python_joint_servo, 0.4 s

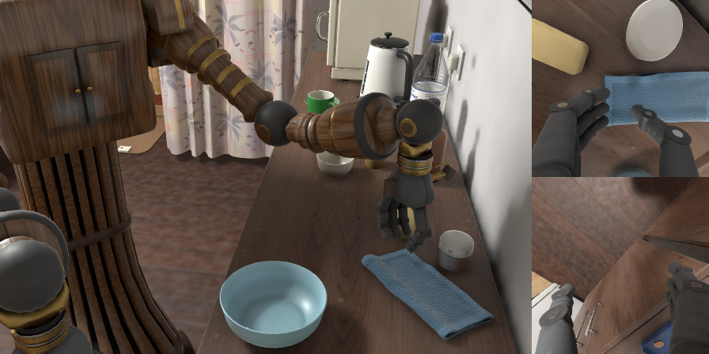R joints 52 0 60 0 -112 -90, 699 -236 853, 0 0 -100, 0 100 0, 126, tips 0 -75 145, 23 74 147, 0 74 147, -23 74 147. L joints 53 17 59 11 -111 157, 688 399 867, 1 0 -100, 97 -25 1, 30, tips 0 25 145, 23 -23 147, 0 -23 147, -23 -23 147. Torso joints 671. Camera 1202 -276 1446, -72 50 -49, 57 82 0
right.servo_j([0.904, 0.000, 1.055, 0.000, -1.959, -1.571])
right.gripper.move(0.126)
right.move_thumb(0.000, -0.075, 0.145)
right.move_index(0.023, 0.074, 0.147)
right.move_middle(0.000, 0.074, 0.147)
right.move_ring(-0.023, 0.074, 0.147)
left.servo_j([0.917, 0.292, 1.027, 0.188, -1.944, 2.732])
left.gripper.move(0.030)
left.move_thumb(0.000, 0.025, 0.145)
left.move_index(0.023, -0.023, 0.147)
left.move_middle(0.000, -0.023, 0.147)
left.move_ring(-0.023, -0.023, 0.147)
torso.move(0.671)

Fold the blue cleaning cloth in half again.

left.servo_j([0.907, 0.293, 1.041, 0.190, -1.951, 2.818])
